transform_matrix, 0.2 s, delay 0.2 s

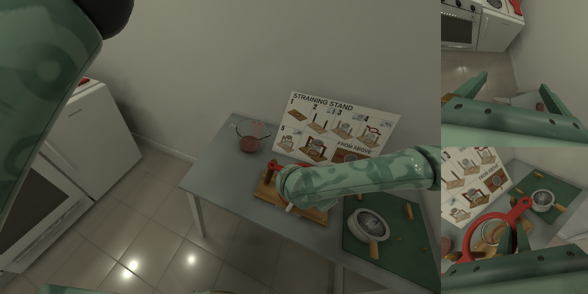R 412 -262 218, 40 -60 -69, -83 -56 1, 12. L 309 455 573, 68 28 -67, 64 -67 37, 110. Base. Head 6 47. Camera 123 7 684, 68 7 -73, 10 -100 0
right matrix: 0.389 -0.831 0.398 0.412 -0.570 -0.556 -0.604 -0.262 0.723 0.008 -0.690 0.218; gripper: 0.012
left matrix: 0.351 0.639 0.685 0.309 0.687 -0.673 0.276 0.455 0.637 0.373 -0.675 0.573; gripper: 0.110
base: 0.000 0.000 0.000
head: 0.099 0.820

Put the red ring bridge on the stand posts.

right matrix: 0.371 -0.836 0.404 0.434 -0.568 -0.549 -0.613 -0.270 0.734 -0.002 -0.679 0.216; gripper: 0.000
left matrix: 0.350 0.639 0.685 0.309 0.687 -0.672 0.275 0.456 0.636 0.374 -0.675 0.572
